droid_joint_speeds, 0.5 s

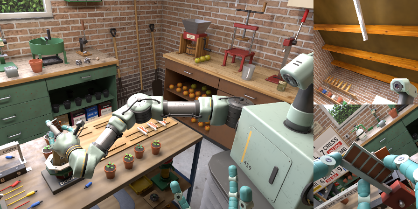R joints 90 25 -113 68 63 -132 -42, 705 -401 296, 44 -90 1, -34 -18 -92, 49, tips 0 -43 148, 30 19 149, -17 7 147. L joints 14 22 -10 135 -30 35 -89, 339 119 474, 5 -56 83, -6 82 56, 142, tips 0 82 147, 71 -41 147, -71 -41 147. Torso joints 402. Base. Camera 557 379 813, -27 -84 -48, -96 28 5

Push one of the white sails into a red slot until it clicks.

[-0.02, 0.00, 0.00, 0.00, -0.01, 0.01, 0.02, 0.76, 0.000, 0.000, 0.000, 0.000, 0.000, 0.000, 0.000, 0.000, 0.000, 0.00, 0.00, 0.00, 0.00, 0.00, 0.00, 0.00, 0.00, 0.000, 0.000, 0.000, 0.000, 0.000, 0.000, 0.000, 0.000, 0.000, 0.000, 0.000, 0.000, 0.000]
